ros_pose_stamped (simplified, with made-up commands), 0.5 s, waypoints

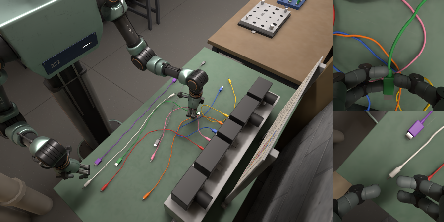R 331 -279 88, 0 0 -100, 64 76 0, 21, tips 0 -20 130, 12 18 130, -12 19 131. L 504 294 65, 2 -1 -100, -33 94 -2, 7, tips 0 14 129, 12 -8 130, -12 -12 130. Base. Camera 805 -245 954, -38 43 -82, 76 65 -2
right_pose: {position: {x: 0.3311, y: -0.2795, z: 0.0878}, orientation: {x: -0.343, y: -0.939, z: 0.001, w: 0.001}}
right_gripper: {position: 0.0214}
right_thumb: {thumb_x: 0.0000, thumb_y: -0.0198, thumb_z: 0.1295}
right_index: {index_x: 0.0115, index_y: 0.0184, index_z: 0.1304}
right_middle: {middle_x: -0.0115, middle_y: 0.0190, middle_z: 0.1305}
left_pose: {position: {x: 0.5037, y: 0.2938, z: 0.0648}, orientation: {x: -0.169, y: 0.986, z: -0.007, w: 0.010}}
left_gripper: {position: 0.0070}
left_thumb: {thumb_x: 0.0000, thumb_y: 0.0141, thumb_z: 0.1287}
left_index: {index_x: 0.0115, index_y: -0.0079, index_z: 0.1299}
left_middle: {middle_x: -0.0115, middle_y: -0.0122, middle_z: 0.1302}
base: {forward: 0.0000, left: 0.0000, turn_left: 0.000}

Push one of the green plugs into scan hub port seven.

right_pose: {position: {x: 0.3308, y: -0.2806, z: 0.0875}, orientation: {x: -0.343, y: -0.939, z: 0.001, w: 0.000}}
right_thumb: {thumb_x: 0.0000, thumb_y: -0.0201, thumb_z: 0.1299}
right_index: {index_x: 0.0115, index_y: 0.0186, index_z: 0.1302}
right_middle: {middle_x: -0.0115, middle_y: 0.0189, middle_z: 0.1306}
left_pose: {position: {x: 0.5036, y: 0.2925, z: 0.0655}, orientation: {x: -0.169, y: 0.986, z: -0.007, w: 0.010}}
left_gripper: {position: 0.0000}
left_thumb: {thumb_x: 0.0000, thumb_y: -0.0019, thumb_z: 0.1186}
left_index: {index_x: 0.0115, index_y: 0.0057, index_z: 0.1218}
left_middle: {middle_x: -0.0115, middle_y: 0.0020, middle_z: 0.1222}
base: {forward: -0.0006, left: 0.0010, turn_left: -0.216}
